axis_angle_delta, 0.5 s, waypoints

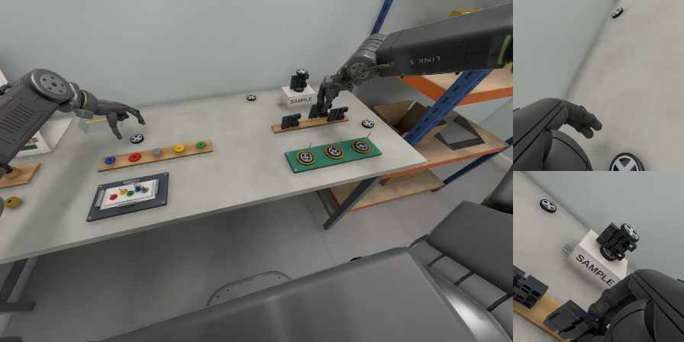R 574 -363 895, 0 0 -100, 99 -11 0, 7, tips 13 28 104, 21 46 106, 6 49 105, -8 33 49, -18 33 45. L 678 276 850, 0 0 -100, -75 66 0, 74, tips 13 4 104, 20 -82 105, 5 -83 105, -8 -34 55, -18 -33 50. Base. Camera 127 -19 1222, 58 -15 -80, -25 -97 0

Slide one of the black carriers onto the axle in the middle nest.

right position: -11.7 0.1 3.3; rotation: 0.10 0.15 -0.98 0.5; gripper: 0.0; thumb: 0.3 1.7 -0.6; index: -0.3 -0.9 -0.4; middle: -0.1 -0.8 -0.4; ring: 0.0 0.0 -0.1; little: 0.0 0.1 -0.1
left position: 0.0 0.0 0.0; rotation: 0.77 -0.64 0.04 0.1; gripper: 7.5; index: 0.0 0.0 0.1; middle: 0.0 0.0 0.0; ring: 0.0 0.0 -0.1; little: 0.1 0.0 -0.1
base: 0.0 0.0 0.0
